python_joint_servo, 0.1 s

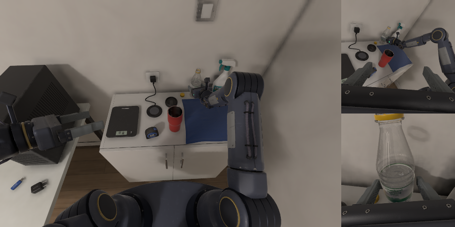R joints -2 65 -18 80 153 35 12, 746 -201 86, 91 19 -38, 20 -98 0, 78. L joints 27 -29 -9 129 49 76 100, 293 209 399, 54 -75 -38, -62 -66 43, 110. Torso joints 540. Camera 46 -4 745, 60 -3 -80, -5 -100 0
right.servo_j([-0.030, 1.136, -0.317, 1.392, 2.677, 0.609, 0.211])
right.gripper.move(0.078)
left.servo_j([0.472, -0.501, -0.155, 2.246, 0.857, 1.334, 1.745])
left.gripper.move(0.110)
torso.move(0.540)

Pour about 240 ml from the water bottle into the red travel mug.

right.servo_j([-0.027, 1.151, -0.313, 1.362, 2.675, 0.594, 0.217])
